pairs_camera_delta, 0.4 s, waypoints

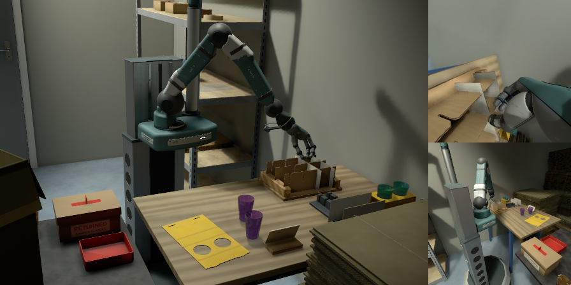R 372 55 1778, 20 96 -21, 87 -8 48, 19, tips 15 30 124, 21 64 125, 4 64 125. Base. Camera 760, 4 -94 -34

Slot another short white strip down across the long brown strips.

position x=+14 y=+3 z=-60 rotation rx=+15.0 ry=+19.8 rz=+11.9 grip=+1 thumb thumb_x=+0 thumb_y=+0 thumb_z=+0 index index_x=+0 index_y=+0 index_z=+0 middle middle_x=+0 middle_y=+0 middle_z=+0 | base forward=+0 left=+0 turn_left=+0.0
